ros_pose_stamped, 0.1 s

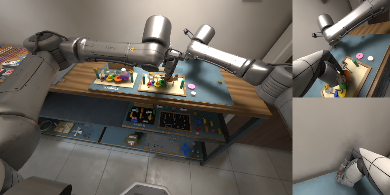R 882 -140 907, 26 32 -91, 77 -64 0, 5, tips 16 35 134, 17 65 136, 7 47 80, -11 43 71. L 590 -19 960, 0 0 -100, -91 42 0, 0, tips 17 -40 134, 17 -63 136, 7 -48 71, -11 -45 63. Base. Camera 135 13 1296, 67 11 -74, 16 -99 0
right_pose: {position: {x: 0.8816, y: -0.1401, z: 0.9068}, orientation: {x: -0.884, y: -0.417, z: -0.193, w: 0.092}}
right_gripper: {position: 0.0050}
right_thumb: {thumb_x: 0.0160, thumb_y: 0.0348, thumb_z: 0.1342}
right_index: {index_x: 0.0170, index_y: 0.0652, index_z: 0.1358}
right_middle: {middle_x: 0.0067, middle_y: 0.0469, middle_z: 0.0803}
right_ring: {ring_x: -0.0108, ring_y: 0.0433, ring_z: 0.0710}
left_pose: {position: {x: 0.5900, y: -0.0189, z: 0.9603}, orientation: {x: 0.537, y: -0.843, z: -0.002, w: 0.001}}
left_gripper: {position: 0.0000}
left_thumb: {thumb_x: 0.0167, thumb_y: -0.0397, thumb_z: 0.1343}
left_index: {index_x: 0.0169, index_y: -0.0635, index_z: 0.1358}
left_middle: {middle_x: 0.0070, middle_y: -0.0483, middle_z: 0.0707}
left_ring: {ring_x: -0.0107, ring_y: -0.0452, ring_z: 0.0630}
base: {forward: 0.0000, left: 0.0000, turn_left: 0.000}

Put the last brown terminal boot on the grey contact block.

right_pose: {position: {x: 0.8818, y: -0.1403, z: 0.9013}, orientation: {x: -0.884, y: -0.416, z: -0.194, w: 0.091}}
right_gripper: {position: 0.0000}
right_thumb: {thumb_x: 0.0164, thumb_y: 0.0387, thumb_z: 0.1341}
right_index: {index_x: 0.0175, index_y: 0.0594, index_z: 0.1358}
right_middle: {middle_x: 0.0066, middle_y: 0.0470, middle_z: 0.0804}
right_ring: {ring_x: -0.0108, ring_y: 0.0432, ring_z: 0.0704}
left_pose: {position: {x: 0.5893, y: -0.0189, z: 0.9593}, orientation: {x: 0.537, y: -0.843, z: -0.002, w: 0.001}}
left_thumb: {thumb_x: 0.0169, thumb_y: -0.0447, thumb_z: 0.1330}
left_index: {index_x: 0.0174, index_y: -0.0582, index_z: 0.1343}
left_middle: {middle_x: 0.0070, middle_y: -0.0484, middle_z: 0.0709}
left_ring: {ring_x: -0.0108, ring_y: -0.0452, ring_z: 0.0631}
base: {forward: 0.0001, left: -0.0001, turn_left: 0.000}
